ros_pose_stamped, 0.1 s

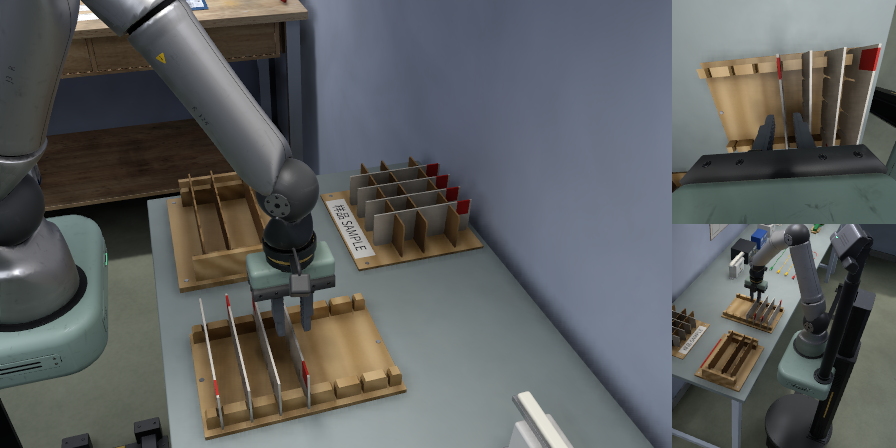R 406 -186 97, 0 0 -100, -100 0 0, 26. Base. Camera 274 -819 725, 24 78 -58, 96 -29 1
pose: {position: {x: 0.4058, y: -0.1864, z: 0.0965}, orientation: {x: -0.707, y: 0.707, z: 0.001, w: 0.001}}
gripper: {position: 0.0259}
base: {forward: 0.0000, left: 0.0000, turn_left: 0.000}

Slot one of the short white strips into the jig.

pose: {position: {x: 0.4072, y: -0.1869, z: 0.0765}, orientation: {x: -0.707, y: 0.707, z: 0.001, w: 0.001}}
